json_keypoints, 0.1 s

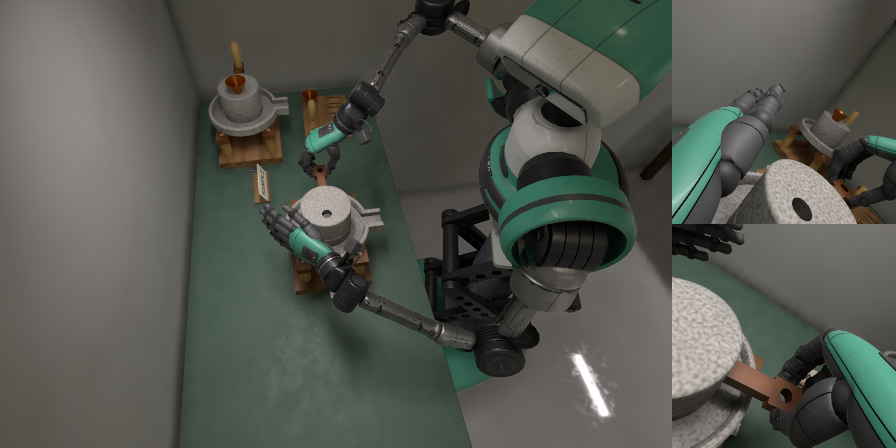R 495 -50 205, 1 11 -99, 97 25 4, 25, tips 10 28 123, 17 68 126, 4 69 126, -13 61 122, -28 63 109. L 492 95 230, 8 -97 -24, -98 -3 -18, 30, tips 55 -104 74, 27 -144 96, 4 -153 102, -18 -145 98, -40 -123 85. Base. Camera 354 615 976, 9 -55 -83, -99 -15 0
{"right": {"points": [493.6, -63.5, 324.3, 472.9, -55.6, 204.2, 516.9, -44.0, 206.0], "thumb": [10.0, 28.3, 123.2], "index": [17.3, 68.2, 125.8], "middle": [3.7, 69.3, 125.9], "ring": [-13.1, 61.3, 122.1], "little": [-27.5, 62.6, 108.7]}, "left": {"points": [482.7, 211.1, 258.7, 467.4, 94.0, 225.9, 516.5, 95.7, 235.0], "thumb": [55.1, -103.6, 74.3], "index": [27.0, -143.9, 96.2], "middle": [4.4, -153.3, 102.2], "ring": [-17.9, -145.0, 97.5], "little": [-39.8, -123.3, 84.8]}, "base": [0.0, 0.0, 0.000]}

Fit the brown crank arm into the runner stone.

{"right": {"points": [491.7, -60.8, 323.9, 477.9, -51.4, 204.1, 507.4, -42.8, 205.3], "thumb": [15.0, 69.3, 103.2], "index": [19.8, 41.0, 115.2], "middle": [4.0, 54.0, 120.0], "ring": [-12.3, 60.5, 121.5], "little": [-27.5, 62.5, 108.7]}, "left": {"points": [482.7, 211.0, 258.7, 467.4, 93.9, 225.9, 516.4, 95.6, 235.0], "index": [27.1, -143.8, 96.3], "middle": [4.4, -153.3, 101.4], "ring": [-17.8, -144.8, 97.2], "little": [-39.9, -123.3, 84.7]}, "base": [0.1, 0.0, 0.000]}
